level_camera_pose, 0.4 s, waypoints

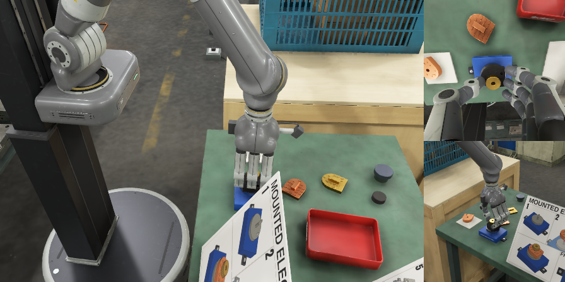R 93 675 646, -1 100 -3, -16 -3 -99, 39, tips 0 -32 176, 30 30 178, 0 30 179, -30 30 178. Base. Camera 1586, -1 66 75, 100 2 0
R523669412499600497484497401039t500500500i500500500m500500500r500500500 B500500500

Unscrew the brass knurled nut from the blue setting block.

R523669412498600499412497452039t500500499r500499500
